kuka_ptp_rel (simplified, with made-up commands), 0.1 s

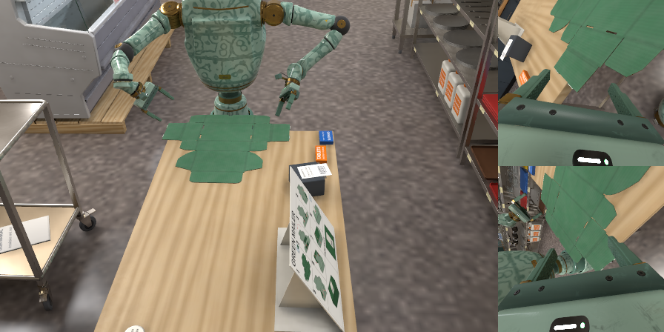R joints 72 42 -63 67 148 -108 11, 536 -215 171, -20 67 -71, 63 -47 -62, 95. L joints 14 83 -66 133 -28 -41 59, 358 285 59, 77 -31 -56, -64 -41 -65, 110. Torso joints 333. Base. Camera 2354 297 1176, -81 -7 -58, -6 100 -4

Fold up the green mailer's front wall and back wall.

L: PTP_REL {A1 -1.20, A2 -3.42, A3 -1.81, A4 -0.81, A5 -5.98, A6 0.00, A7 -4.43}
